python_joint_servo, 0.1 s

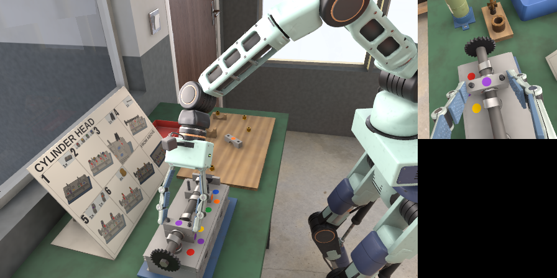R joints -26 45 -23 91 72 51 69, 624 259 123, 19 59 -79, 95 -31 0, 71. Torso joints 396. Base. Camera 532 778 688, 2 -83 -56, -100 1 -6
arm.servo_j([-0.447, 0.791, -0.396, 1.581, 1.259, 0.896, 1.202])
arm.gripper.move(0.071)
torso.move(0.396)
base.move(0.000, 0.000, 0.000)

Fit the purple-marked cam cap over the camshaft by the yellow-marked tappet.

arm.servo_j([-0.448, 0.790, -0.396, 1.585, 1.260, 0.893, 1.199])
arm.gripper.move(0.061)
